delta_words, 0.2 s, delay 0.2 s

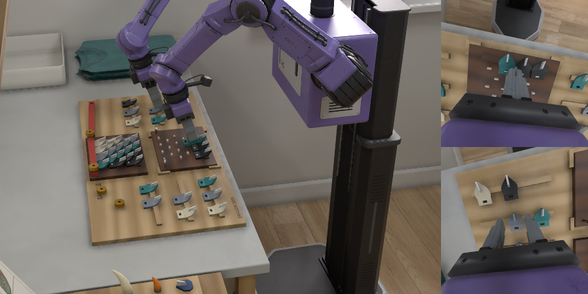R -190 991 1958, 28 96 6, 21 0 -98, 44. L -78 988 1736, 28 96 6, 21 0 -98, 2. Base. Camera 1044, 0 51 86, 100 0 0

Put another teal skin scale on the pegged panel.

R left 1 down 16 near 1 cw 1 close 26 L down 9 close 2 B500500500
